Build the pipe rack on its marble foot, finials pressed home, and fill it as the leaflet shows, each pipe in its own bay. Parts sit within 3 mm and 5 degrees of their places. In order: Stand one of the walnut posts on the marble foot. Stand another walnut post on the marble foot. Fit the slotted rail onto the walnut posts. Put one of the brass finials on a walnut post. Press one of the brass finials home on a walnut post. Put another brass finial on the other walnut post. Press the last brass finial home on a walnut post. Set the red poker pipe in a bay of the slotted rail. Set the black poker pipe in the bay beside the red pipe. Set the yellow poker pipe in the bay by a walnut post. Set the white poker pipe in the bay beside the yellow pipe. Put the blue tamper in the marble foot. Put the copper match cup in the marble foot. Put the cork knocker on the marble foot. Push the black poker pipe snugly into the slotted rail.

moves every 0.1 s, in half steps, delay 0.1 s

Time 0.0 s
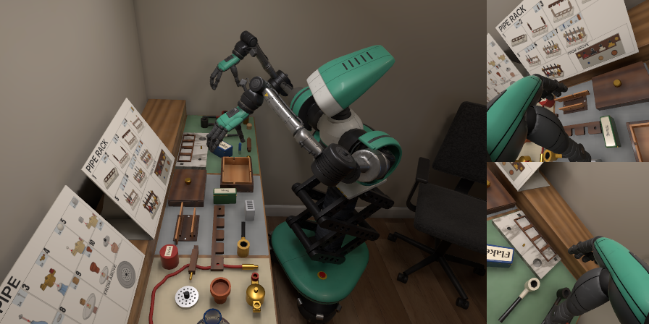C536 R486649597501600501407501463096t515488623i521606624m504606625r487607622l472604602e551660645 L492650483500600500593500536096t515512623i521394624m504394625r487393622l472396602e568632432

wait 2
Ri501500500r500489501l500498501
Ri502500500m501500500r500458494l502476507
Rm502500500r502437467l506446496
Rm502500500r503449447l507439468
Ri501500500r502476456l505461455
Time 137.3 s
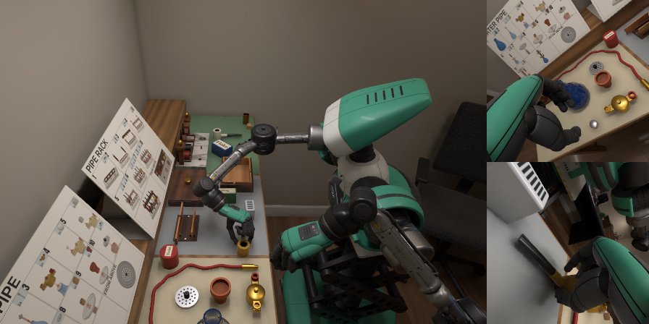C536 R510712428517587454598481501016t515525624i515569625m506543574r490540566l479539560e525664512 L534652365501600500600499505031t515476624i523430625m506430625r490459566l479461559e617654330

hold
hold
R500500500
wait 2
R500500500
R500502500
R500506500
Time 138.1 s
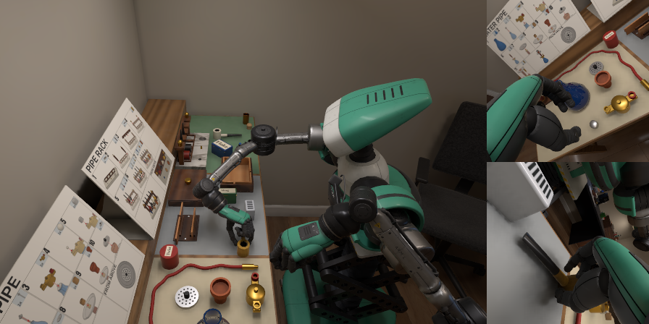C536 R510713428517587454598481501016t515525624i515569625m506543574r490540566l479539560e525665512 L534652365501600500600499505031t515476624i523430625m506430625r490459566l479461559e617654330

R500508500
R500510500
R500498500
R502498499
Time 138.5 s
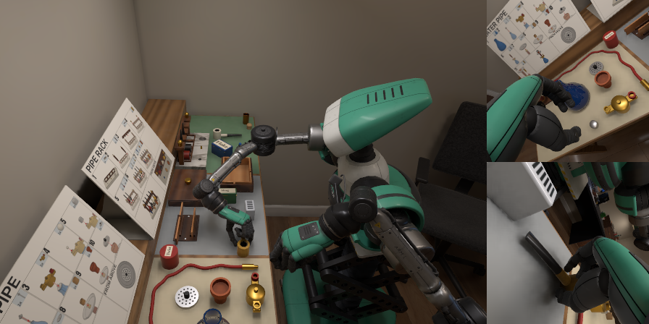C536 R510714428517587454598481501015t514526624i515569625m506543574r490540566l479539560e525665512 L534652365501600500600499505031t515476624i523430625m506430625r490459566l479461559e617654330

Rt502499501
Rt501500500
hold
hold
R500502500
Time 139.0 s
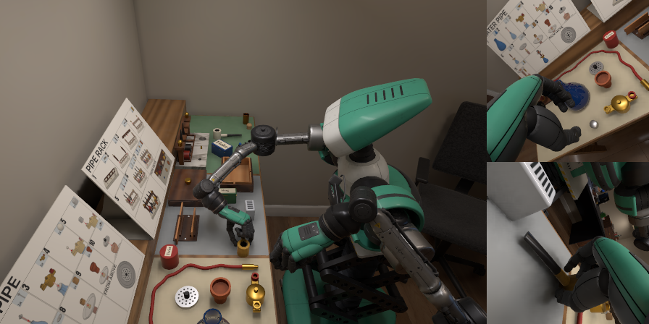C536 R510714428517587454598481501016t515526624i515569625m506543574r490540566l479539560e525665512 L534652365501600500600499505031t515476624i523430625m506430625r490459566l479461559e617654330

Rt501502500i500498500
Rt501504500i500496500
Ri500496500
Rt501504500i500496500
Rt500504500i500495500
hold
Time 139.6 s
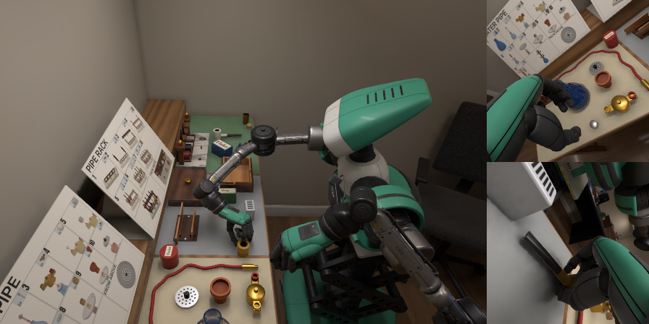C536 R510714428517587454598481501010t515529624i516564625m506543574r490540566l479539560e525665512 L534652365501600500600499505031t515476624i523430625m506430625r490459566l479461559e617654330

Rt500504500i500495500
Rt500504500i500495500
Ri500499500
Rt501504499i501495498m500500499
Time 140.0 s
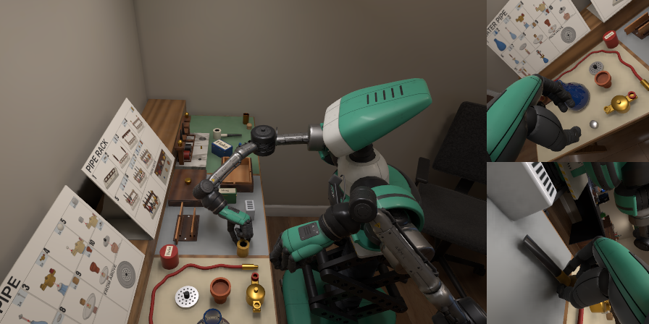C536 R510714428517587454598481501005t514532624i515560626m506543574r490540566l479539560e525665512 L534652365501600500600499505031t515476624i523430625m506430625r490459566l479461559e617654330

Rt502509497i502490496m500500497r500500497l500500498
Rt502513495i503485494l501500497
Ri502487495m500500497r500500497
R501500502t501514496i502487496m500500497r500500497l501501497
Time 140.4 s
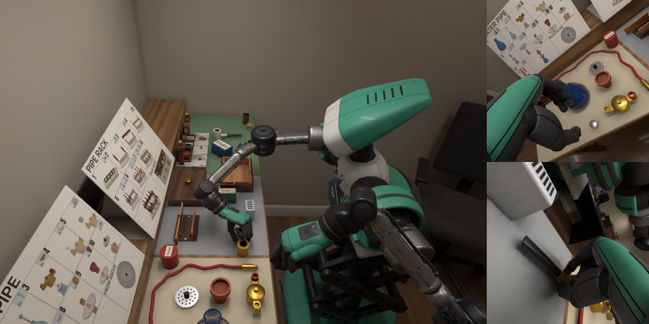C536 R510714428517587454598481501003t515533624i516559625m506544572r490540563l479539557e525665512 L534652365501600500600499505031t515476624i523430625m506430625r490459566l479461559e617654330

Rm500500497r500500497
Rm500500497r500500497l500500498
Rm500500497r500500497l500500498
hold
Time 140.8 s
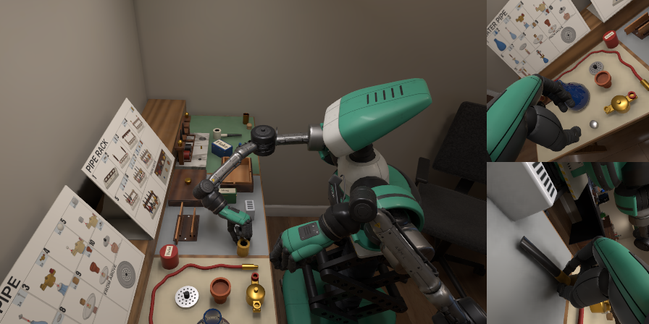C536 R510714428517587454598481501003t515533624i517559625m506544568r490540560l479540554e525665512 L534652365501600500600499505031t515476624i523430625m506430625r490459566l479461559e617654330

R500496500t502513496m500500497r500501497l500501498
R500486500502500499500
R502466499m500500497l500501498
R502442499m500501498r499501499
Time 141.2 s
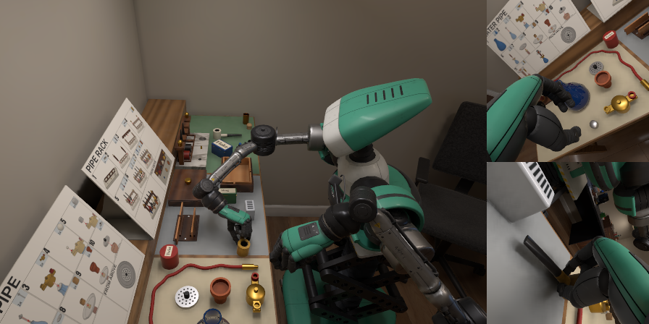C536 R510711428518588455598481501003t515533624i517559625m506544565r491541557l479541552e525664512 L534652365501600500600499505031t515476624i523430625m506430625r490459566l479461559e617654330

R503416501
R501398502
R499396506499500503500r500502499l500501499
R495408515502502506500
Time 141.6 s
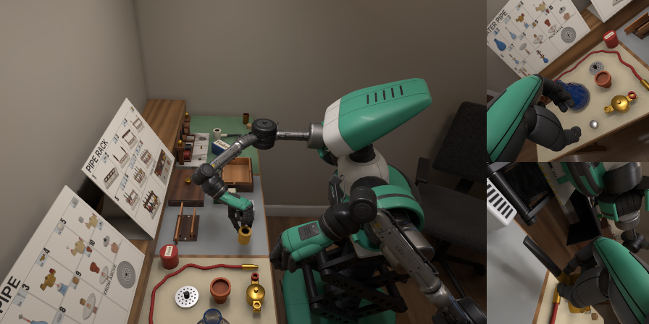C536 R510693428517588455598482501004t515533624i517559625m506545563r490542556l478541551e525656513 L534652365501600500600499505031t515476624i523430625m506430625r490459566l479461559e617654330

R489434531503502515500
R481464551506502524500
R474490570507502533500
R470502579510500537500
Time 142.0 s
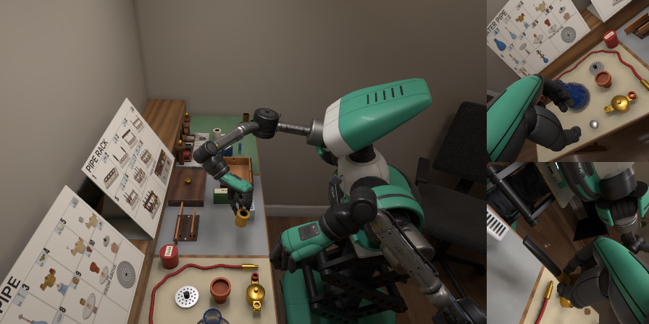C536 R506685437502591458600497499004t515533624i517559625m506545563r490543556l478542550e526648522 L534652365501600500600499505031t515476624i523430625m506430625r490459566l479461559e617654330

R468506583511500538500
R467506581513498539500e522468562
R468504583515498538500
R469504585517496537500
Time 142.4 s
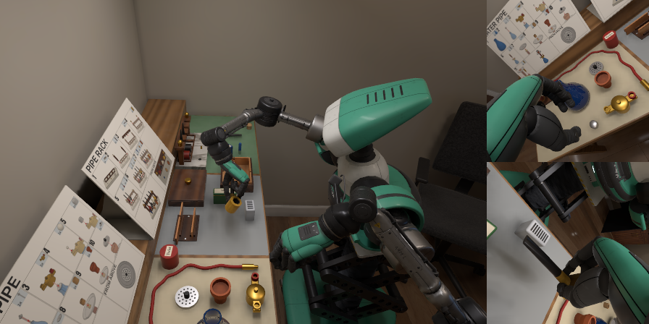C536 R498686454478591465597524501004t515533624i517559625m506545563r490543556l478542550e531643535 L534652365501600500600499505031t515476624i523430625m506430625r490459566l479461559e617654330

R470506586518496536500
R469504587520494535500
R469502587520494535500
R468502590521492532500
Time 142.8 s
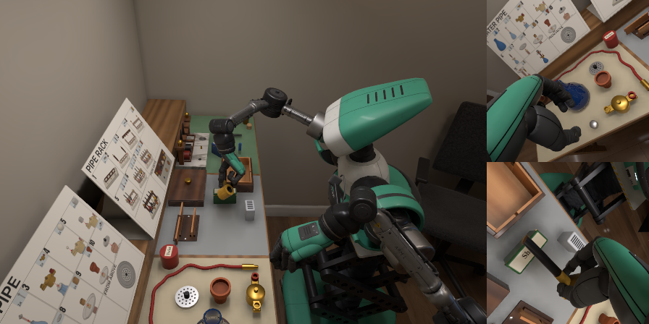C536 R491687472457587474588546509004t515533624i517559625m506545563r490543556l478542550e536640546 L534652365501600500600499505031t515476624i523430625m506430625r490459566l479461559e617654330

R469502592522490531500
R469502592524490530500e531490544
R471502591527490530500e535488542
R471500591527490530500
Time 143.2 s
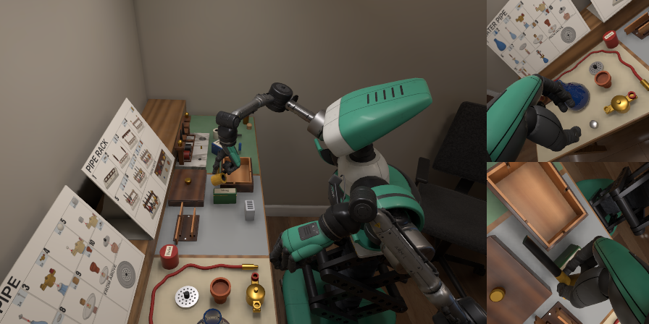C536 R484687490441579483575562523004t515533624i517559625m506545563r490543556l478542550e542638555 L534652365501600500600499505031t515476624i523430625m506430625r490459566l479461559e617654330

R472500592527488527500
R470500593530488524500t503513496m500500499
R473500594531488523500
R473498594531486523500
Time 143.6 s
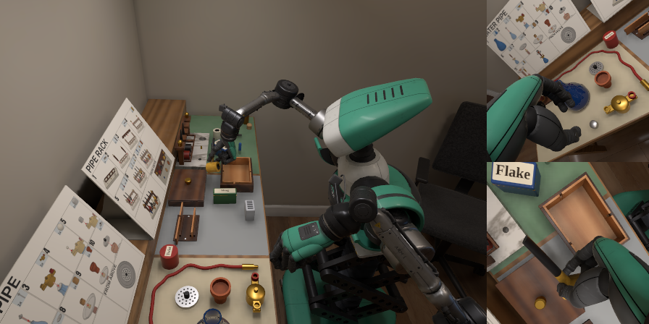C536 R477687509429570492561568542004t515533624i517559625m506545563r490543556l478542550e549639563 L534652365501600500600499505031t515476624i523430625m506430625r490459566l479461559e617654330

R473498594532486520500e536504534
R473498594534486519500
R475498593534486516500
R476496595536486515500
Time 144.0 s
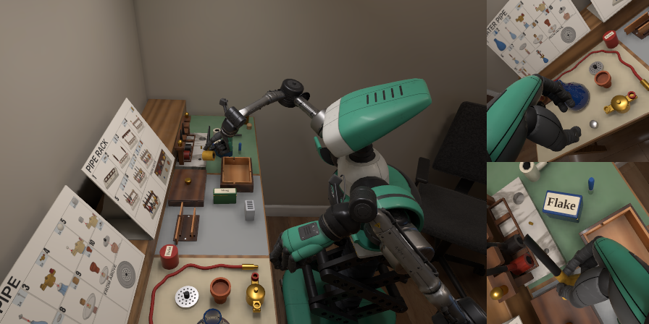C536 R471686528421561498546563562004t516533624i517559625m506545562r490543556l478542550e556641570 L534652365501600500600499505031t515476624i523430625m506430625r490459566l479461559e617654330

R477496594536486512500
R477496594536486512500
R478498591537488509500
R478498591537488509500e528512517
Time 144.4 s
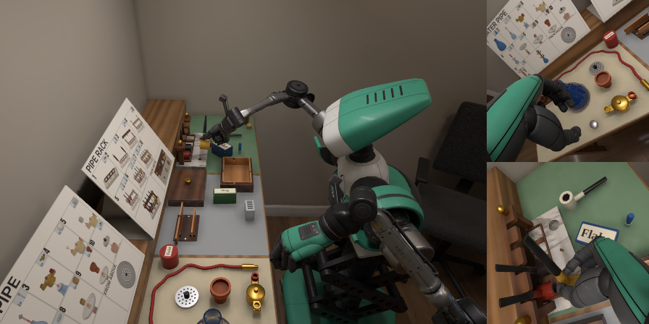C536 R466685546416554503534549580004t516533624i517559625m506545562r490543556l478542550e562645575 L534652365501600500600499505031t515476624i523430625m506430625r490459566l479461559e617654330

R478496591538488506500e532510520
R478494591538486506500
R480496590538486504500
R480498590540488503500
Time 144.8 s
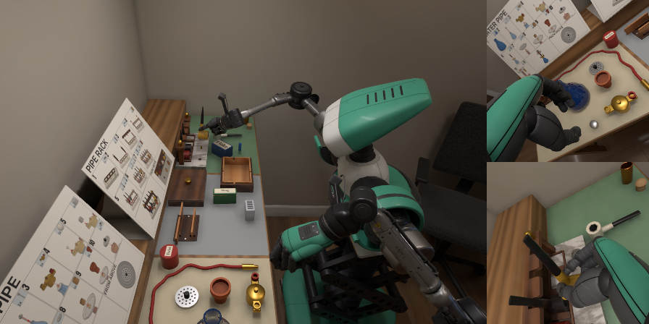C536 R461684564413549508524528593004t516533624i517559625m506545562r490543556l478542550e568648579 L534652365501600500600499505031t515476624i523430625m506430625r490459566l479461559e617654330

R480500587539488501500
R481506581536490500500
R479522566529492500500
R475546545520494501500
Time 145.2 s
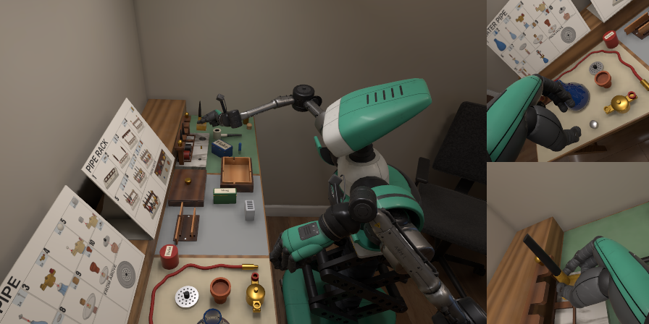C536 R457686580412546513517505598004t516533624i517559625m506545562r490543556l478542550e571651580 L534652365501600500600499505031t515476624i523430625m506430625r490459566l479461559e617654330

R476558523513496501500
R481552508
R488534500
hold
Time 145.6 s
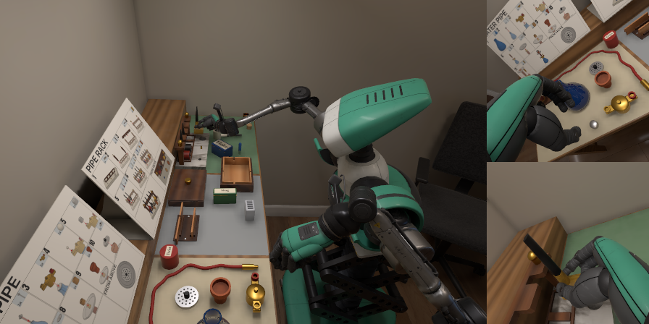C536 R453696583412545513515500599004t516533624i517559625m506545562r490543556l478542550e567653579 L534652365501600500600499505031t515476624i523430625m506430625r490459566l479461559e617654330

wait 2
R500500500
hold
R497500499499502498500
R493500497496502498500
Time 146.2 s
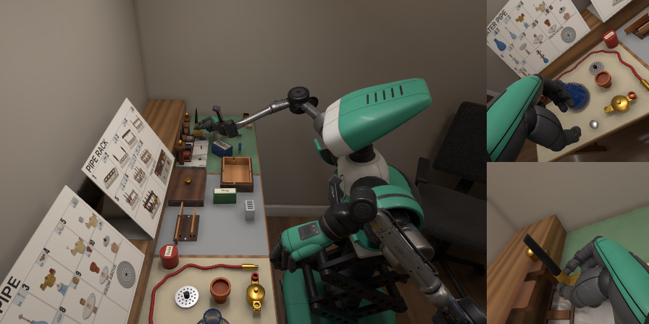C536 R453696583412545514515500599004t516533624i517559625m506545562r490543556l478542550e567653579 L534652365501600500600499505031t515476624i523430625m506430625r490459566l479461559e617654330

R488502496495502496500
R484506494494504494500
R480504494494504494500
R477502494495504496500
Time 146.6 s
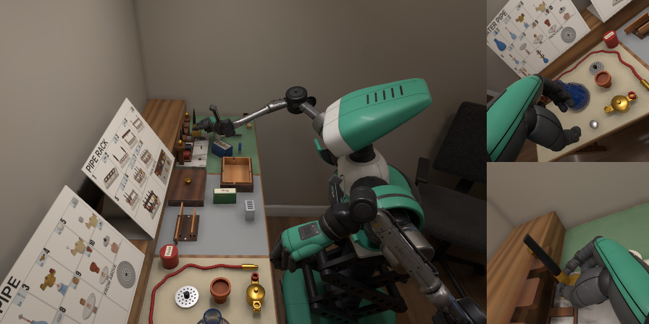C536 R450698582414549514518503598004t516533624i517559625m506545562r490543556l478542550e563652576 L534652365501600500600499505031t515476624i523430625m506430625r490459566l479461559e617654330

R473500496
R473500496
R476500499
R476500499
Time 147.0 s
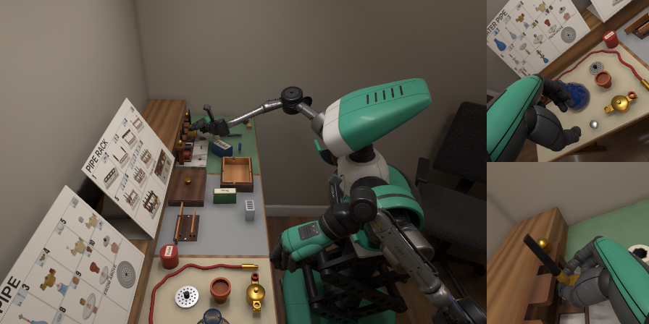C536 R444698581414550514519504598004t516533624i517559625m506545562r490543556l478542550e558651573 L534652365501600500600499505031t515476624i523430625m506430625r490459566l479461559e617654330

R481498500
R487498499
hold
hold
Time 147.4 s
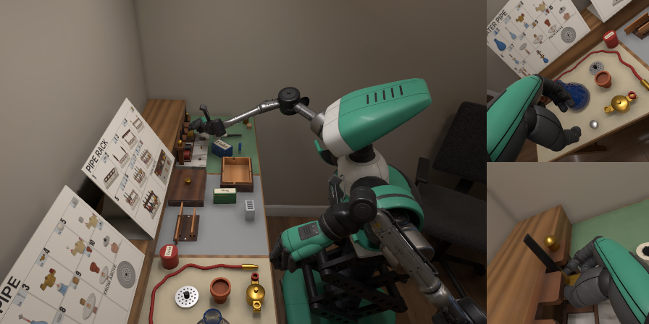C536 R442698581414549514519504598004t516533624i517559625m506545562r490543556l478542550e555651572 L534652365501600500600499505031t515476624i523430625m506430625r490459566l479461559e617654330

hold
R500500500
R500500500497500499500
R498504501
R498506501497498499500
R500510500497498499500
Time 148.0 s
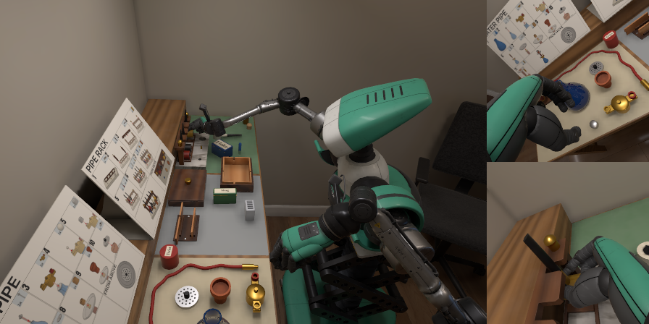C536 R441699581414550513518505598004t516533624i517559625m506545562r490543556l478542550e555651571 L534652365501600500600499505031t515476624i523430625m506430625r490459566l479461559e617654330

R500510500
R502508499
R500506500
hold
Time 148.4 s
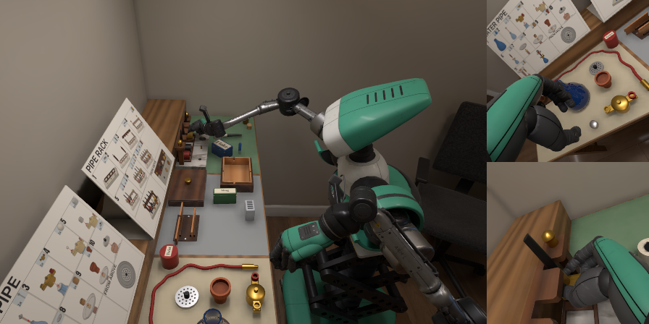C536 R441701581414550512518506598004t516533624i517559625m506545562r490543556l478542550e555652571 L534652365501600500600499505031t515476624i523430625m506430625r490459566l479461559e617654330

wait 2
Rt501507498i500493498
Rt499500500i500499500
Rt500499500i500501500
Rt500498500i500501500
Rt500498500i500502500
Rt500498500i500502500
hold
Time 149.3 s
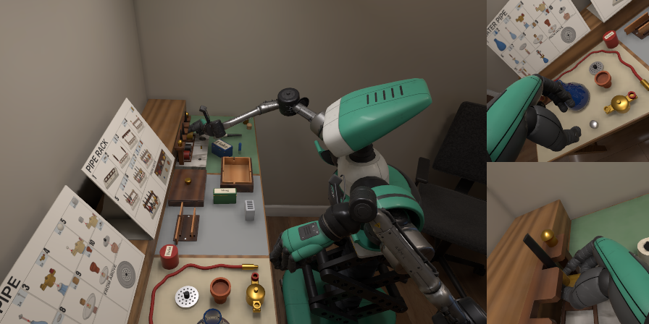C536 R441701581414550512518506598009t515530624i516562626m506545562r490543556l478542550e555652571 L534652365501600500600499505031t515476624i523430625m506430625r490459566l479461559e617654330

Ri499502500m500499504r500498504l500498503
Rl500499503
Rm500499508r500498507l501498506
R504498499m500500505r500500504l501499503
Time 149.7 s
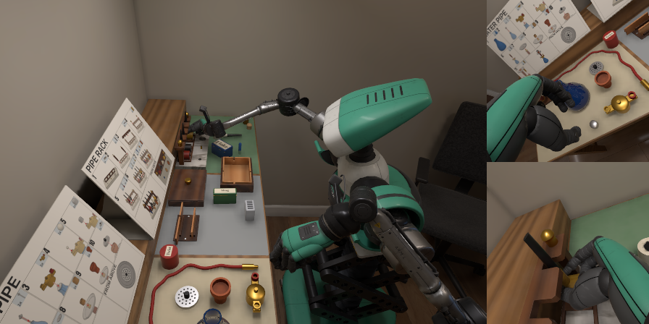C536 R441701581414550512518506598009t515530624i515564626m507543567r490541560l478540554e555652571 L534652365501600500600499505031t515476624i523430625m506430625r490459566l479461559e617654330

R512494497m500500503r500500504
R524484496m500500502r500500502l500500502
R536472496m500500502r500500502
R544464495r500500502
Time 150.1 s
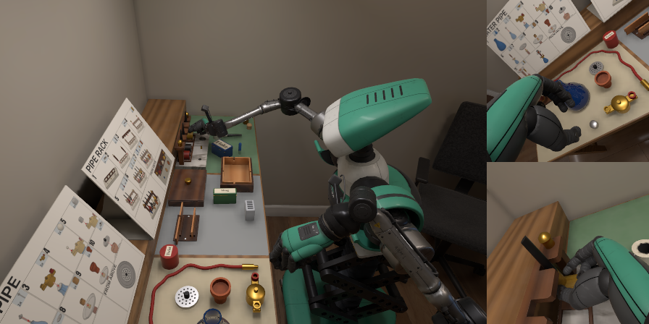C536 R445698580414550512518506598009t515530624i515564626m507543571r490541564l478540557e559651574 L534652365501600500600499505031t515476624i523430625m506430625r490459566l479461559e617654330

R548458493m500500502l500500502
R547460495499498496500t500496500i500504499m500500502r500499501
R545468504501496490500m500500502r500499501
R545482514502492482500
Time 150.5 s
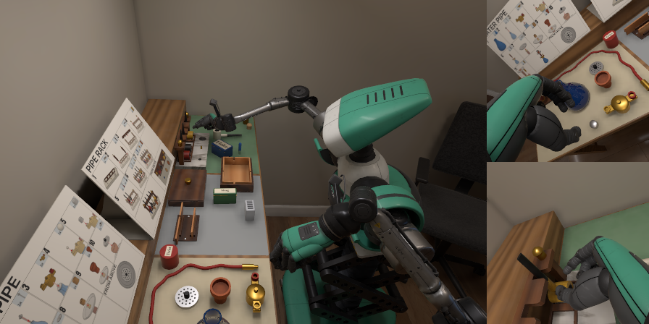C536 R455691580416553511517506598013t515527624i516566625m507543573r490540566l478540559e568651579 L534652365501600500600499505031t515476624i523430625m506430625r490459566l479461559e617654330

R546498523504488473500t500498500
R546508527504486466500
R546512530503484465500
R545512528503484465500
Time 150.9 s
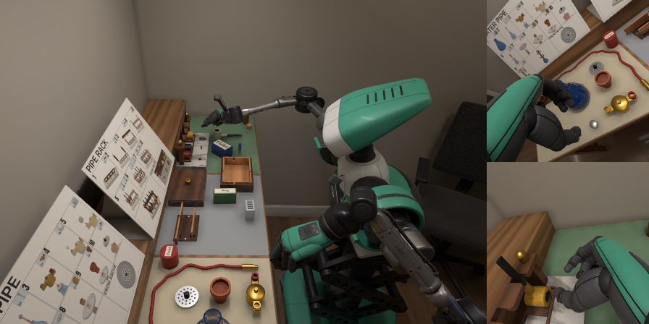C536 R466692585430571505507500600016t515525624i515568625m507543574r490540566l478540559e577654583 L534652365501600500600499505031t515476624i523430625m506430625r490459566l479461559e617654330

R543512529506484465500
R545512528509484466500
R546512530509484466500
R543512529509486466500
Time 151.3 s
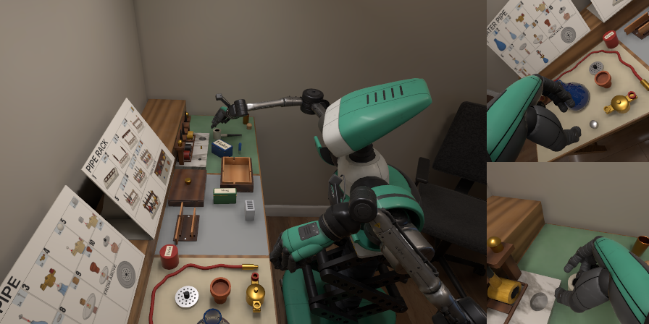C536 R474695590445584503497494600016t515525624i515568625m507543574r490540566l478540559e584657585 L534652365501600500600499505031t515476624i523430625m506430625r490459566l479461559e617654330

R542512528509486466500
R534512523508488471500
R525508517506490480500
R515504509504494488500
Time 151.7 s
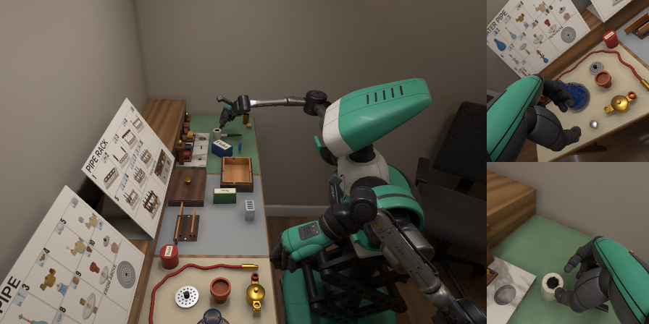C536 R482698595463593504486490599016t515525624i515568625m507543574r490540566l478540559e587658585 L534652365501600500600499505031t515476624i523430625m506430625r490459566l479461559e617654330

hold
hold
hold
R500508500
R501516502
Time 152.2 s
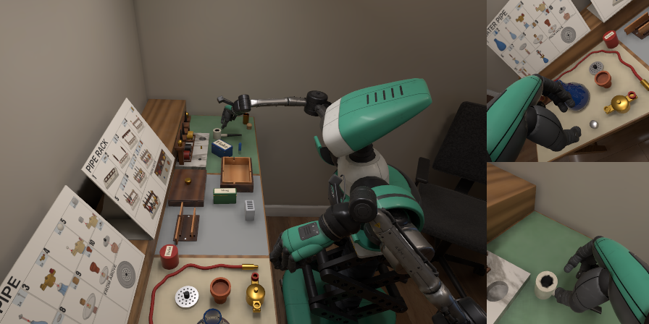C536 R482698595465593504485490598016t515525624i515568625m507543574r490540566l478540559e588658585 L534652365501600500600499505031t515476624i523430625m506430625r490459566l479461559e617654330

R501532502
R499544503
R499554503
R501552502
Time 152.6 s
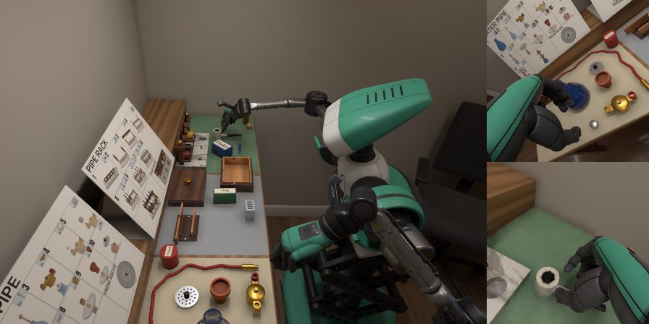C536 R482705596465593504486490598016t515525624i515568625m507543574r490540566l478540559e588659585 L534652365501600500600499505031t515476624i523430625m506430625r490459566l479461559e617654330

R502540499
R500526500
hold
hold
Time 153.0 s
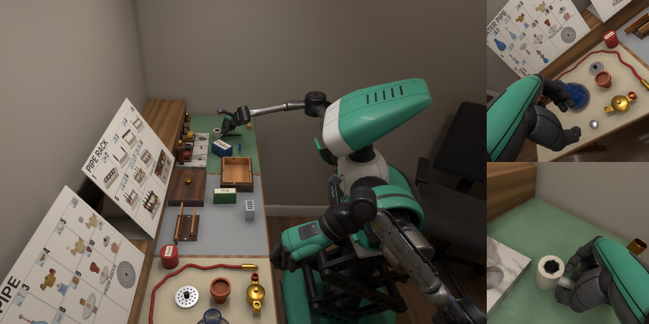C536 R482712596465593504485490598016t515525624i515568625m507543574r490540566l478540559e587659585 L534652365501600500600499505031t515476624i523430625m506430625r490459566l479461559e617654330

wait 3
R500500500
R500502500
R500504500
R500508500
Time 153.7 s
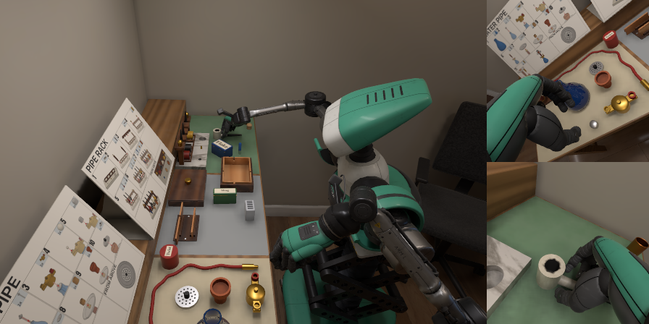C536 R482713596465593504485490598016t515525624i515568625m507543574r490540566l478540559e587659585 L534652365501600500600499505031t515476624i523430625m506430625r490459566l479461559e617654330

R500510500
R502510499
R500500500
hold
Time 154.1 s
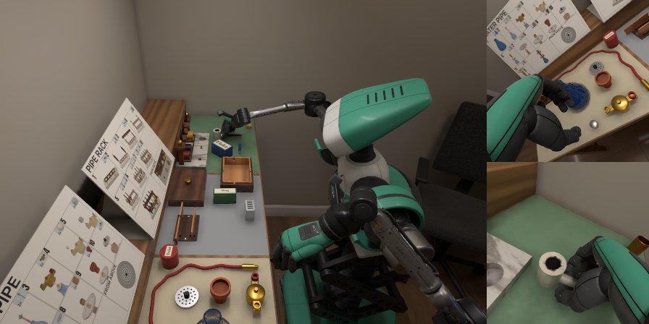C536 R482714596464593504485490598015t516526624i515568625m507543574r490540566l478540559e587659585 L534652365501600500600499505031t515476624i523430625m506430625r490459566l479461559e617654330

hold
hold
Rt499500500
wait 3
Ri499501500
Rt500505500i500497500
hold
hold
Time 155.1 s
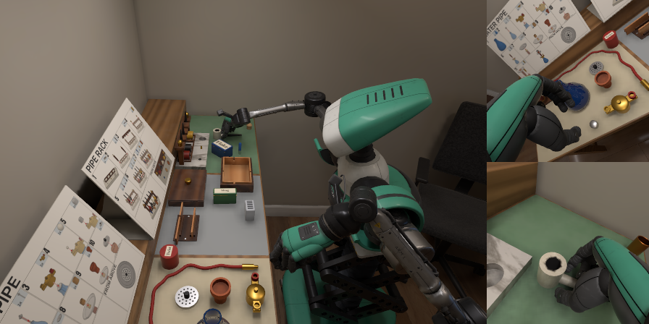C536 R482714596465593504485490598011t515529624i515566625m507543574r490540566l478540559e587659585 L534652365501600500600499505031t515476624i523430625m506430625r490459566l479461559e617654330

Rt500504500i500497500
R502498499i500497500
Rt500503500i500497500
Rt500504500i500497500
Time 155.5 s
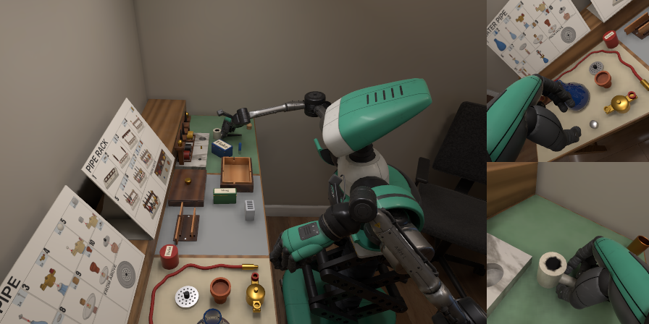C536 R482714596465593504485490598006t515532624i516563625m507543574r490540566l478540559e587659585 L534652365501600500600499505031t515476624i523430625m506430625r490459566l479461559e617654330

Rt500504500i500497500
Rt500499500i500498500
Rt500504499i500496499r500500499
Rt501510497i502491497m500500497r500500497l501500498
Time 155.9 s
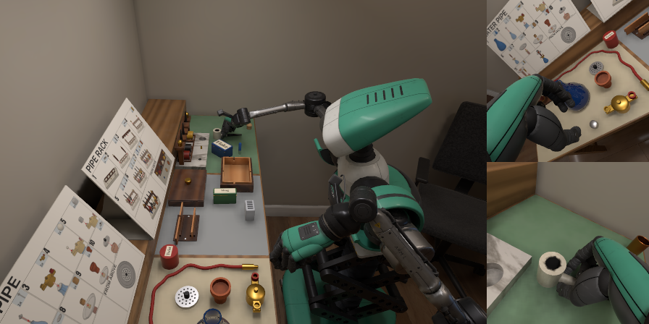C536 R482714596465593504485490598005t515533625i515562625m507543574r490540566l478540559e587659585 L534652365501600500600499505031t515476624i523430625m506430625r490459566l479461559e617654330

Rt501515495i502487496
Ri502488496m500500497r500500497l501501497
Ri502487496m500500497r500500497
Rm500500497r500500497l500500498
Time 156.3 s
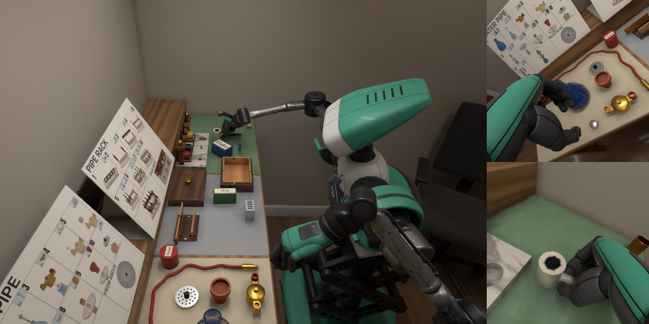C536 R482714596465593504485490598002t515535624i516561625m507544571r490540563l479540557e587659585 L534652365501600500600499505031t515476624i523430625m506430625r490459566l479461559e617654330

Rm500500497r500500497l500500498
Rm500500497r500500497l500500498
R501498502
R501490502m500500497r500501497l500501498
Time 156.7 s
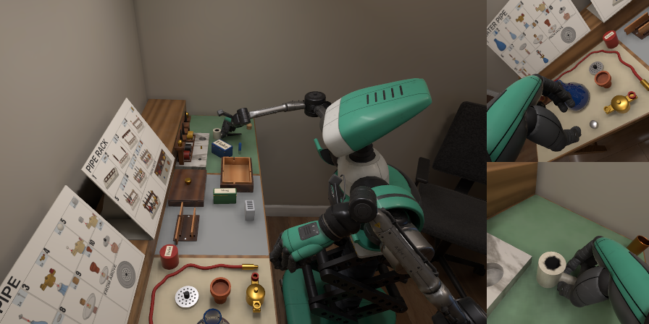C536 R482714596465593504485490598002t515535624i516561625m507544567r490540559l479540554e587659585 L534652365501600500600499505031t515476624i523430625m506430625r490459566l479461559e617654330

R501476502503500501500
R500450500
R500426500m500501498r499501499l500501498
R500402500
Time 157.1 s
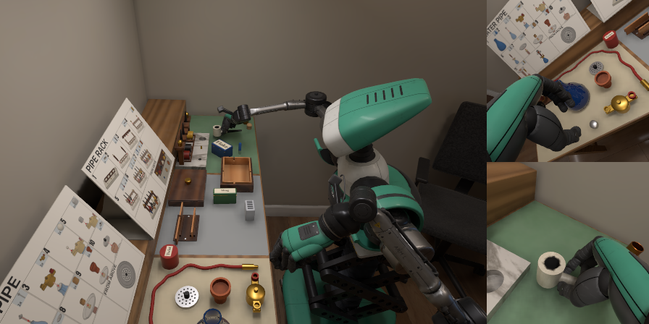C536 R482705596464593505485489598002t515535624i516561625m507544564r490541557l478542552e588659585 L534652365501600500600499505031t515476624i523430625m506430625r490459566l479461559e617654330

R500388500
R500382500t502513496r500502499
R499384498497500499500
R499402496494502502500
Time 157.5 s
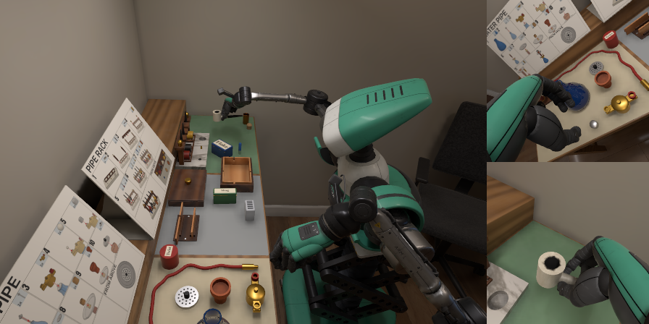C536 R482682596464593505486489598003t515535624i516561625m507545563r490543556l478542551e586656585 L534652365501600500600499505031t515476624i523430625m506430625r490459566l479461559e617654330

R497428492488504503500
R493468486478508507500
R489500479470512510500
R486520475466514510500
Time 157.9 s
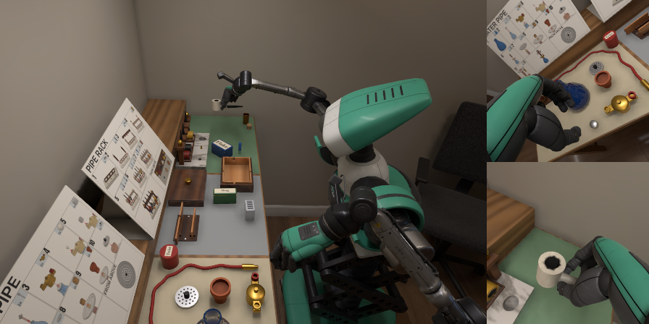C536 R481674593461592495491502600003t516535624i516561625m507545563r490543556l478542551e584654584 L534652365501600500600499505031t515476624i523430625m506430625r490459566l479461559e617654330

R486524475464514511500
R489524476463514510500
R492522477463516510500
R491518475463516510500
